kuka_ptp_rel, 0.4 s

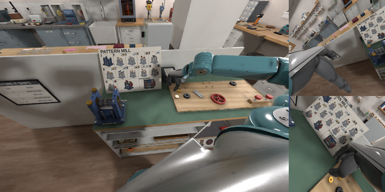R joints 76 93 -79 129 57 -56 52, 415 -397 998, 0 0 -100, 100 -9 0, 36, tips 15 21 125, 24 72 125, 7 72 126. L joints 120 48 -57 110 89 -114 59, 413 230 1322, 0 0 -100, -100 0 0, 96, tips 15 12 123, 21 -106 124, 4 -106 125. Torso joints 332. Base. Head -30 48. Camera 128 -40 1386, 58 -33 -74, -50 -87 0

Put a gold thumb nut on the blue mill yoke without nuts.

R: PTP_REL {A1 0.76, A2 3.96, A3 -8.04, A4 -5.15, A5 -2.31, A6 8.88, A7 -1.42}
R: GRIP(36.1)
L: PTP_REL {A1 0.38, A2 -0.23, A3 0.11, A4 -0.23, A5 0.15, A6 -0.30, A7 0.05}
SET_torso({t1 -1.9})
